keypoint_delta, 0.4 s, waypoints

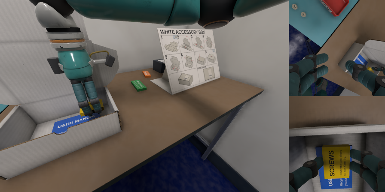R -150 173 222, 0 100 1, 48 1 -88, 40, tips 0 -30 145, 12 28 146, -12 27 146. L -435 16 7, 12 90 41, 35 -42 83, 29, tips 0 23 146, 12 -22 146, -12 -22 146. Base. Head -28 33. Camera 1045, 0 55 84, 100 0 0

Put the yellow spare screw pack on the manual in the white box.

R500541501506501486492501512t500506499i500495499m500495499 L500501500501498504498501497t500500500i500501500m500501500 B499500500 E504500
